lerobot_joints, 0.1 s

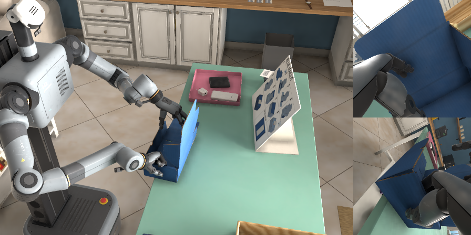R joints 37 56 -57 110 62 -34 -42, 572 -83 823, 49 5 -87, 1 100 6, 3, tips 15 40 122, 25 60 123, 6 60 124, -14 43 56. L joints 29 31 -38 116 12 -80 55, 591 71 946, 18 -12 -98, -98 2 -18, 96, tips 17 11 122, 29 -103 124, 6 -104 125, -13 -40 66. Torso joints 632. Base. Camera 913 -1077 1985, -20 74 -64, 97 25 -2
{"right_j1.pos": 36.6, "right_j2.pos": 56.0, "right_j3.pos": -57.3, "right_j4.pos": 110.5, "right_j5.pos": 62.3, "right_j6.pos": -34.0, "right_j7.pos": -42.4, "right_grip.pos": 4, "right_thumb_x.pos": 15.4, "right_thumb_y.pos": 39.7, "right_thumb_z.pos": 122.3, "right_index_x.pos": 24.7, "right_index_y.pos": 59.7, "right_index_z.pos": 122.8, "right_middle_x.pos": 5.6, "right_middle_y.pos": 59.6, "right_middle_z.pos": 123.7, "right_ring_x.pos": -13.6, "right_ring_y.pos": 43.3, "right_ring_z.pos": 55.9, "left_j1.pos": 29.3, "left_j2.pos": 31.2, "left_j3.pos": -37.9, "left_j4.pos": 116.1, "left_j5.pos": 11.7, "left_j6.pos": -79.9, "left_j7.pos": 55.3, "left_grip.pos": 100, "left_thumb_x.pos": 16.9, "left_thumb_y.pos": 11.3, "left_thumb_z.pos": 122.4, "left_index_x.pos": 28.8, "left_index_y.pos": -103.3, "left_index_z.pos": 124.4, "left_middle_x.pos": 5.6, "left_middle_y.pos": -103.6, "left_middle_z.pos": 124.6, "left_ring_x.pos": -13.1, "left_ring_y.pos": -40.5, "left_ring_z.pos": 66.5, "t1.pos": 631.9, "forward.pos": 0.0, "left.pos": 0.0, "turn_left.pos": 0.0}

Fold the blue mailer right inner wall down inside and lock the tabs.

{"right_j1.pos": 37.1, "right_j2.pos": 54.3, "right_j3.pos": -58.7, "right_j4.pos": 107.2, "right_j5.pos": 63.9, "right_j6.pos": -33.9, "right_j7.pos": -44.0, "right_grip.pos": 0, "right_thumb_x.pos": 20.4, "right_thumb_y.pos": 66.9, "right_thumb_z.pos": 109.4, "right_index_x.pos": 23.8, "right_index_y.pos": 50.2, "right_index_z.pos": 119.1, "right_middle_x.pos": 5.6, "right_middle_y.pos": 46.7, "right_middle_z.pos": 117.9, "right_ring_x.pos": -13.4, "right_ring_y.pos": 42.7, "right_ring_z.pos": 57.5, "left_j1.pos": 31.4, "left_j2.pos": 30.0, "left_j3.pos": -38.1, "left_j4.pos": 107.9, "left_j5.pos": 9.5, "left_j6.pos": -71.5, "left_j7.pos": 54.7, "left_grip.pos": 99, "left_thumb_x.pos": 17.0, "left_thumb_y.pos": 11.4, "left_thumb_z.pos": 122.7, "left_index_x.pos": 28.8, "left_index_y.pos": -105.0, "left_index_z.pos": 124.5, "left_middle_x.pos": 5.6, "left_middle_y.pos": -105.7, "left_middle_z.pos": 124.9, "left_ring_x.pos": -13.2, "left_ring_y.pos": -40.5, "left_ring_z.pos": 66.6, "t1.pos": 630.8, "forward.pos": 0.0, "left.pos": 0.0, "turn_left.pos": 0.0}
